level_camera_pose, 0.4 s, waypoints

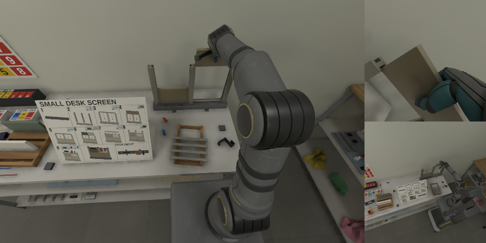R 143 374 612, 22 94 27, 0 -27 96, 8, tips 13 28 104, 19 48 106, 4 49 105. Base. Camera 694, 0 81 59, 100 0 0
R536594403522594527500473596008t500500500i500500500m500500500 B500500500

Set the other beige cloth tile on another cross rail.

R535594406523597503500497600000t501509498i499493497m500498499
